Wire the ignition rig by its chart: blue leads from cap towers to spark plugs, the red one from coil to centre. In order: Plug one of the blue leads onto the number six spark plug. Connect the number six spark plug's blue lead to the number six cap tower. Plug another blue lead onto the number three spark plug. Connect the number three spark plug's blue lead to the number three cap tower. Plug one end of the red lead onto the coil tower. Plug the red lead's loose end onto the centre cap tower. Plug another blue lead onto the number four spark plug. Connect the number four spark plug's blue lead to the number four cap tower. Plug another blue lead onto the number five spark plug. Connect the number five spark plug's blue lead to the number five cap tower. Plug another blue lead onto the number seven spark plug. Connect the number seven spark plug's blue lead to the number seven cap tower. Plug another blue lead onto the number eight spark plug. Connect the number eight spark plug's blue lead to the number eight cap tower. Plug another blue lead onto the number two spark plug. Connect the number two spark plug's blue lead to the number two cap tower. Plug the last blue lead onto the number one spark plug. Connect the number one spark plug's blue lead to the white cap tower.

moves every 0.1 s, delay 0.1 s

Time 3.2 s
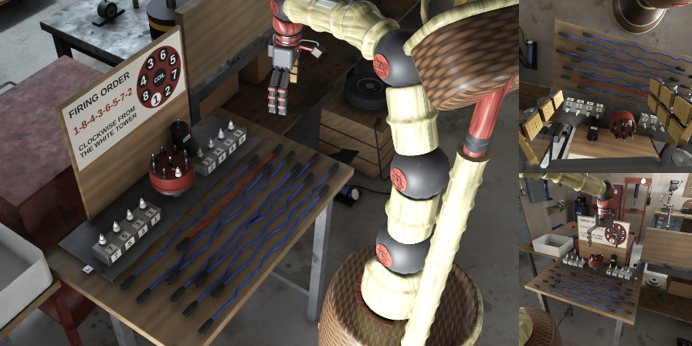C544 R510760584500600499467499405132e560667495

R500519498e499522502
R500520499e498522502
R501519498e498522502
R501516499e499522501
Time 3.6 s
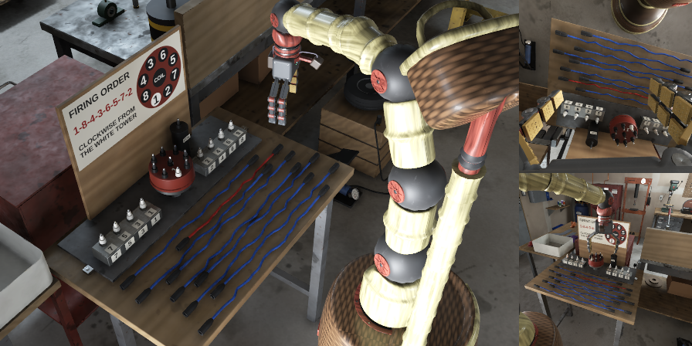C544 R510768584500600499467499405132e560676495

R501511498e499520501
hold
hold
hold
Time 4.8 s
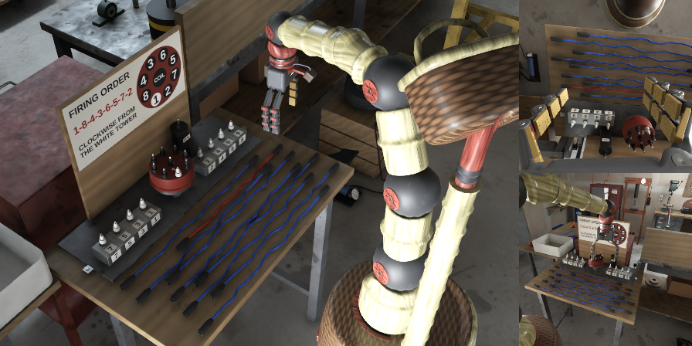C544 R507780590502600498444500417111e556684503

R485541526501534499460
R485541526502536499460
R485542525503536499460
R485541526504535499460
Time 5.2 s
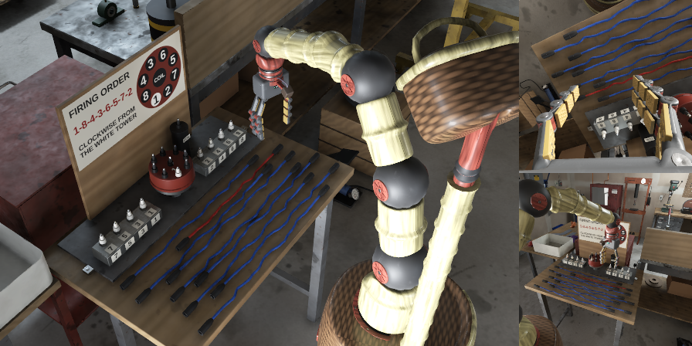C544 R500798600504600497412503453082e547692516

R485542526504535499460
R485542527504535500460
R485542527504535501460
R485541527505536501500
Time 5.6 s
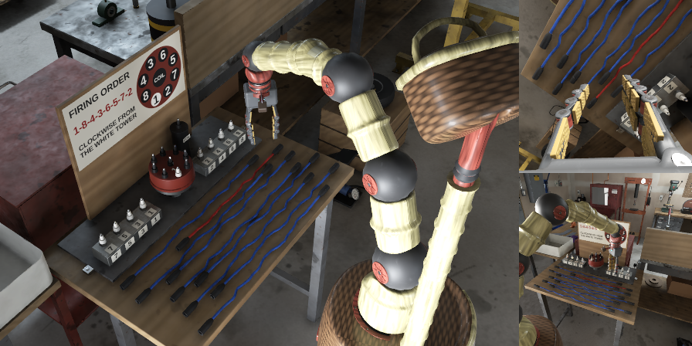C544 R493818613505600499400505507043e539702529

R485541526506536501500
R485540525506534502500
R486536523505531502500
R489528518505524502500
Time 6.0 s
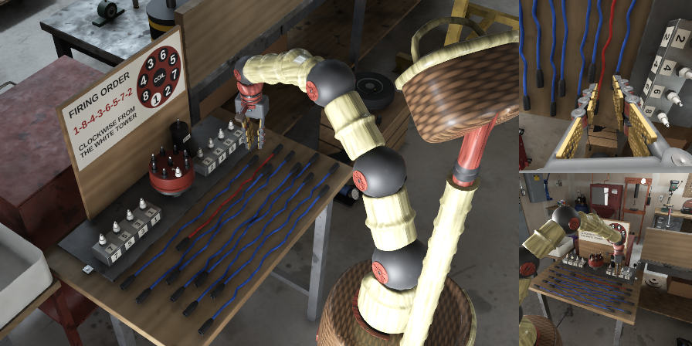C544 R488833622505600503412503547025e532714540

R493518513504517502500
R497507506503509502500
hold
hold
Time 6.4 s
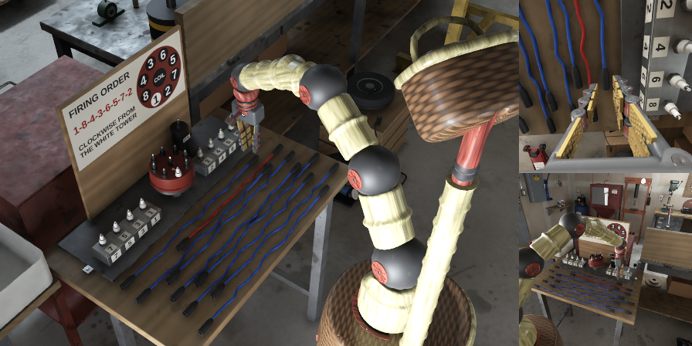C544 R486838626504600505421500561025e531718542

R500498499
R500499499
hold
R501497498
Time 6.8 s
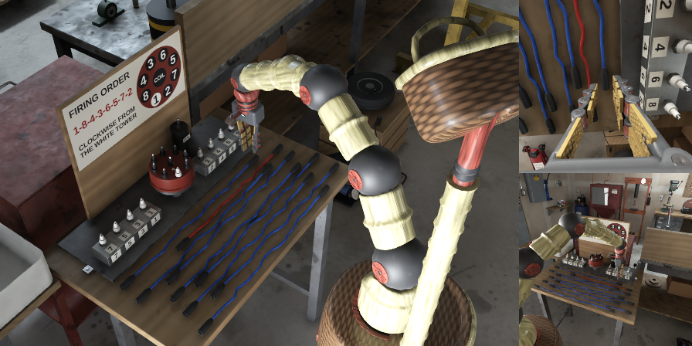C544 R486838626504600505420500561025e531718542

hold
hold
hold
hold
R501507499500499500500
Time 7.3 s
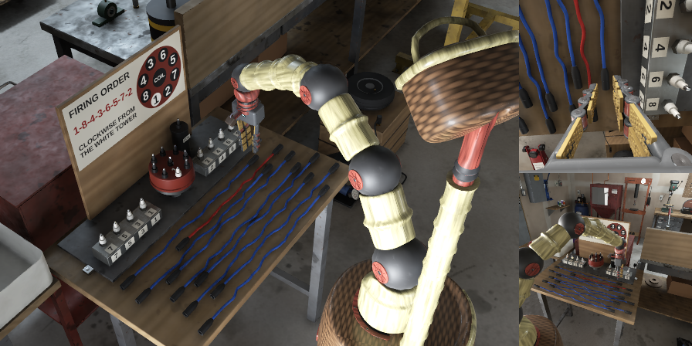C544 R486838626504600506420500560025e531717542

R501516499
R502527498500498500500
R501529500500498500500
R502527499
